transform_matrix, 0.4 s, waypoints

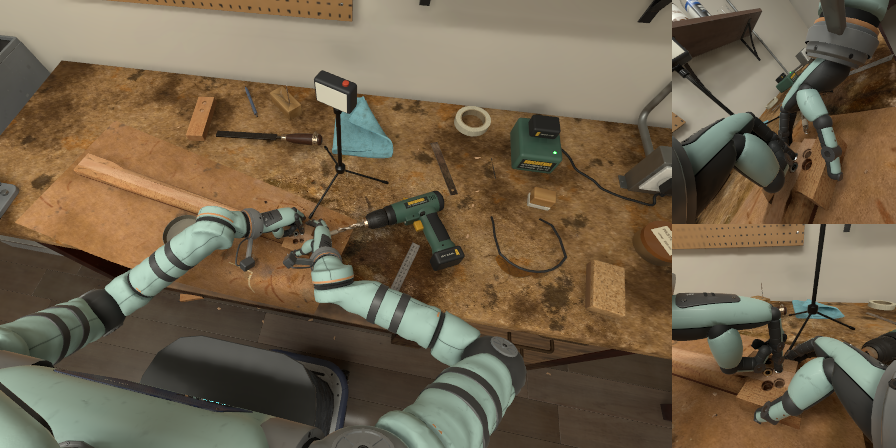R 423 -39 25, 16 69 -71, 97 -23 0, 67, tips 12 -1 105, 16 78 106, 4 78 106. L 436 -32 39, 16 -31 -94, -67 67 -34, 0, tips 18 -37 68, 14 -42 105, 5 -37 62. Base. Camera 119 -211 750, 44 12 -89, 20 -98 -4
right matrix: 0.160 0.973 0.164 0.423 0.690 -0.229 0.687 -0.039 0.706 0.004 -0.708 0.025; gripper: 0.067; thumb: 0.012 -0.001 0.105; index: 0.016 0.078 0.106; middle: 0.004 0.078 0.106
left matrix: -0.729 -0.666 0.162 0.436 -0.678 0.666 -0.311 -0.032 0.099 -0.336 -0.936 0.039; gripper: 0.000; thumb: 0.018 -0.037 0.068; index: 0.014 -0.042 0.105; middle: 0.005 -0.037 0.062
base: 0.000 0.000 0.000

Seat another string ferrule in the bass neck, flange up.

right matrix: 0.157 0.975 0.159 0.423 0.691 -0.224 0.688 -0.039 0.706 0.002 -0.708 0.026; gripper: 0.053; thumb: 0.013 0.024 0.105; index: 0.018 0.059 0.106; middle: 0.004 0.068 0.105
left matrix: -0.727 -0.668 0.156 0.436 -0.679 0.667 -0.307 -0.032 0.101 -0.329 -0.939 0.029; index: 0.014 -0.040 0.104
base: 0.000 0.001 -0.001
